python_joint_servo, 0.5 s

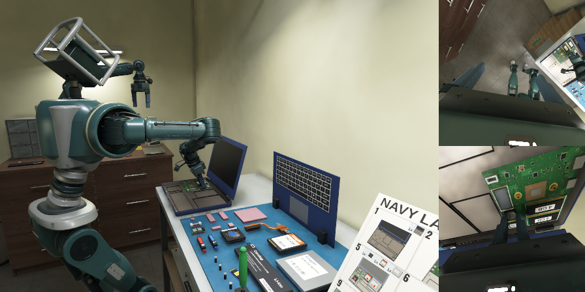R joints 88 33 -113 99 -117 71 -75, 505 -173 27, 30 -17 -94, 50 87 0, 18. L joints 141 37 -124 80 -52 99 -146, 472 250 406, 0 0 -100, 0 -100 0, 110. Torso joints 406. Base. Camera -380 -999 490, 76 62 -21, 63 -78 -1
right.servo_j([1.530, 0.581, -1.966, 1.729, -2.048, 1.232, -1.310])
right.gripper.move(0.018)
left.servo_j([2.469, 0.645, -2.156, 1.401, -0.908, 1.725, -2.544])
left.gripper.move(0.110)
torso.move(0.406)
base.move(0.000, 0.000, 0.000)

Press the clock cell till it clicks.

right.servo_j([1.538, 0.584, -1.963, 1.736, -2.043, 1.238, -1.311])
right.gripper.move(0.033)
